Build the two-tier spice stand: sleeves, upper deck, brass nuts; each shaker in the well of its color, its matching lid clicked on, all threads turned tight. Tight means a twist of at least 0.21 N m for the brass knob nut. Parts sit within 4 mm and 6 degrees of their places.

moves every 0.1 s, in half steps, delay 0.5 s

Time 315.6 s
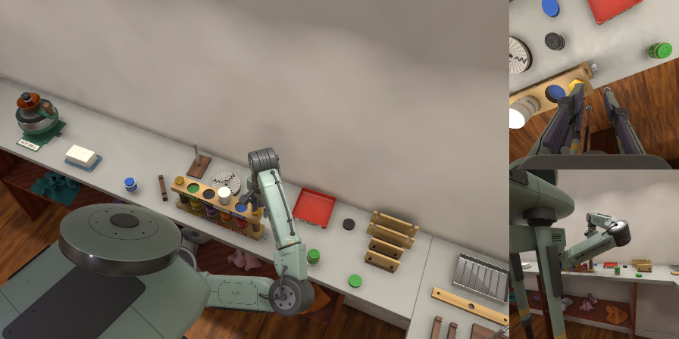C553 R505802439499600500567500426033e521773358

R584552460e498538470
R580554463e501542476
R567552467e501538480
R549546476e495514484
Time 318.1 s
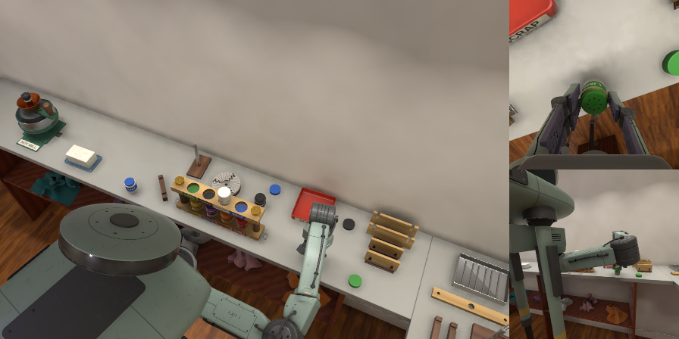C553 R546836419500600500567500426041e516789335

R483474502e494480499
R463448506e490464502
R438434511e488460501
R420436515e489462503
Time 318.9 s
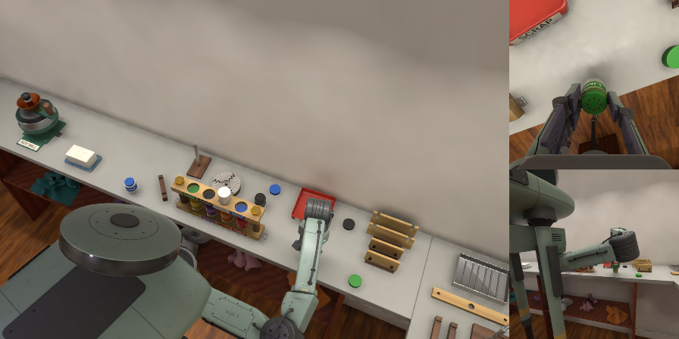C553 R541829420500600500567500426041e515785335

R400458520e496464521
R399460522e512484533
R400460525e519488546
R399462529e527490561
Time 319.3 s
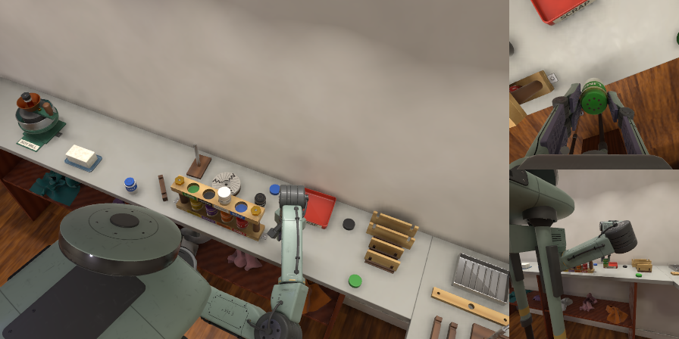C553 R522817423501600500567499426041e512777335

R400464536e518470570
R402468542e517468581
R403470549e518470597
R407474558e523484617
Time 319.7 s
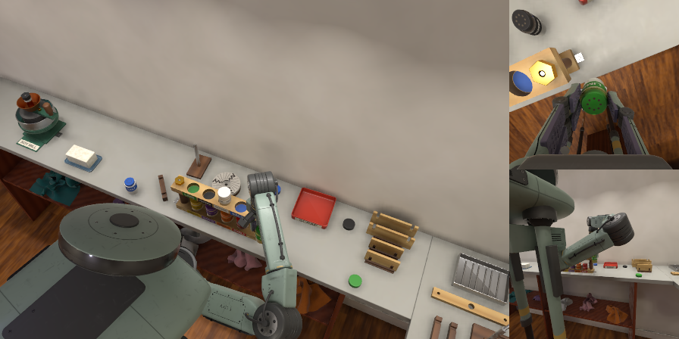C553 R500809428501600500567499426041e512770340

R412480565e523496638
R415484573e517504650
R422490581e502504649
R430496588e487504639
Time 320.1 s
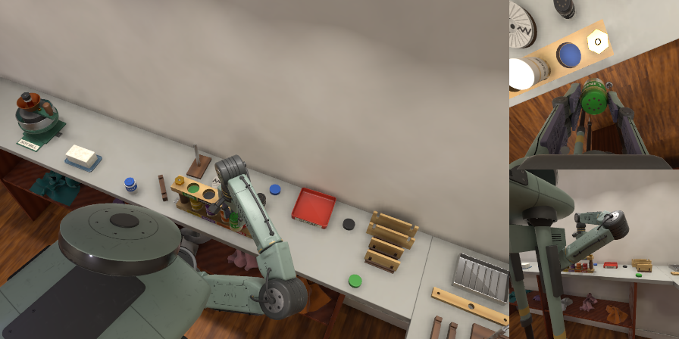C553 R479801435501600500567499426041e516765354

R434500588e479510633
R435504586e469504617
R447510572e469498583
R462514552e478508561
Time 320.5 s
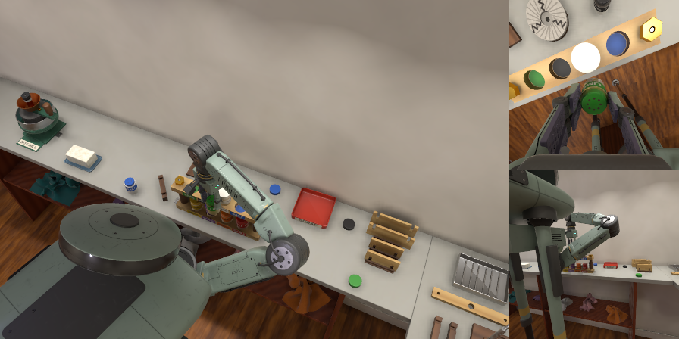C553 R461797449500600499567499426041e519762382

R481510528e491512536
R494506511
hold
hold
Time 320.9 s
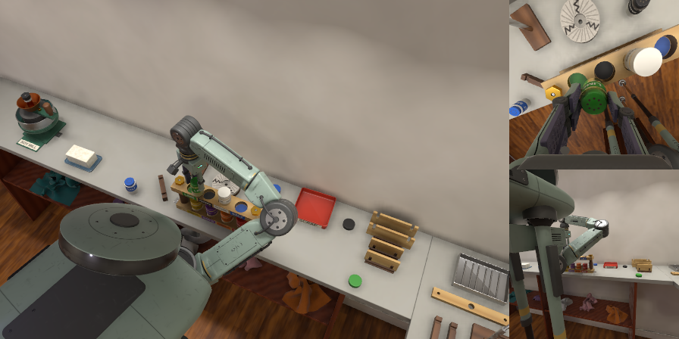C553 R447798467500600499567499426041e515763410

R502506501
R502514501
R502522501
R500526500
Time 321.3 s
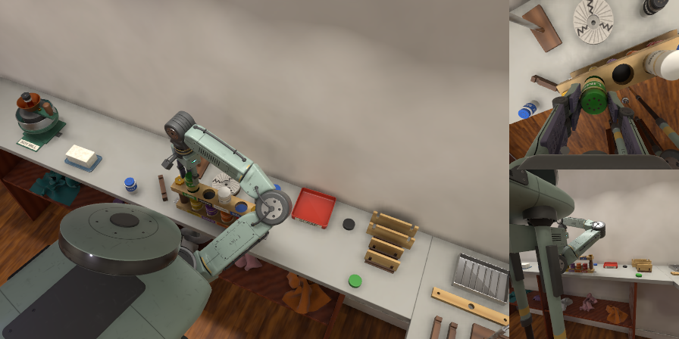C553 R443800472500600500567500426041e511764419

R500522500
R501514498
R501508498
R500502500
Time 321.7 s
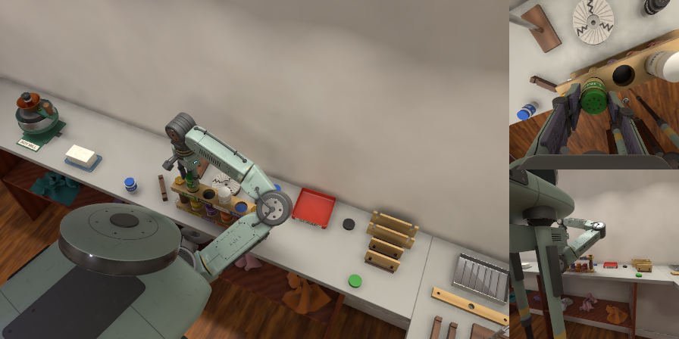C553 R444802472500600500567500426041e512765419

hold
hold
R500502500500500500515
hold
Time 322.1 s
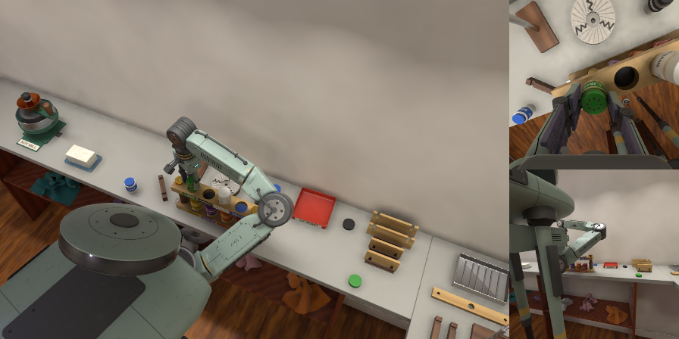C553 R444806472500600500567500426041e513767419

hold
hold
hold
hold
R492494494
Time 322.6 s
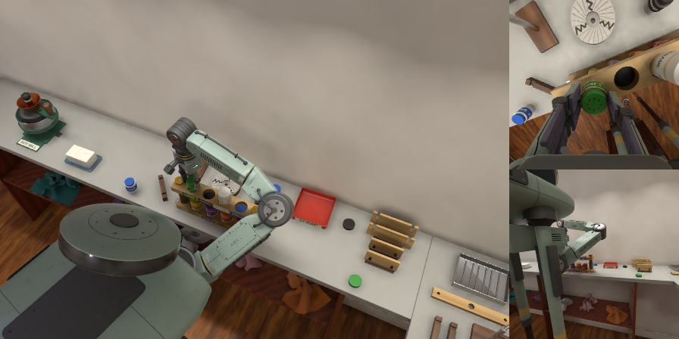C553 R444806472500600500567500426044e513767419

R479482480
R458480467e487490511
R442490456e484504530
R427506467e474498543
R412518491500500500500e456500567
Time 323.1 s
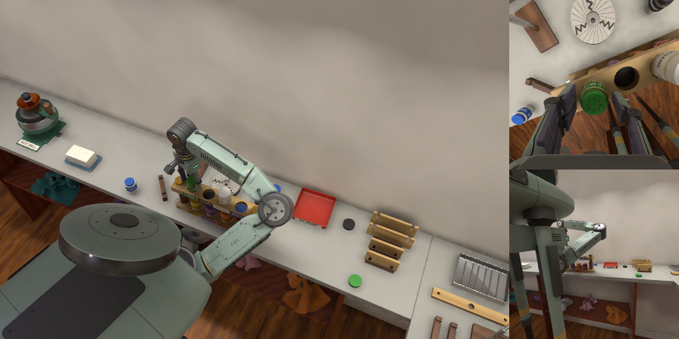C553 R444806472500600500567500426056e513767419

R403528518501500498506e439506588
R401536539504500497500e426518599
R405540550505500496500e419522596
R411538555506500497500e417512579
